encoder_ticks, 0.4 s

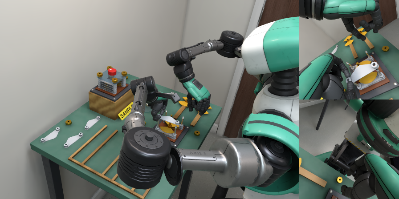R joints 107 38 -87 114 131 -100 -98, 327 -80 102, 1 1 -100, -100 2 -1, 14, tips 15 27 124, 15 67 125, 6 44 74, -10 40 66, -22 40 59. L joints 119 46 -105 113 120 -48 -30, 435 14 81, -5 -4 -100, -6 100 -4, 3, tips 18 -33 107, 18 -58 109, 7 -44 67, -10 -42 60, -22 -41 54. Torso joints 167. Base. Camera 127 748 709, 36 -74 -57, -87 -48 8
3260,2483,1062,3343,3540,905,928,14,15,27,124,15,67,125,6,44,74,-10,40,66,-22,40,59,3400,2571,853,3338,3413,1504,1709,3,18,-33,107,18,-58,109,7,-44,67,-10,-42,60,-22,-41,54,167,0,0,2048

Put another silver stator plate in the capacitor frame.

3260,2483,1062,3343,3540,905,928,14,15,27,124,15,67,125,6,43,74,-10,40,66,-21,40,59,3384,2566,863,3326,3423,1490,1668,0,18,-36,105,19,-54,106,7,-44,67,-10,-42,60,-21,-41,54,167,0,0,2048
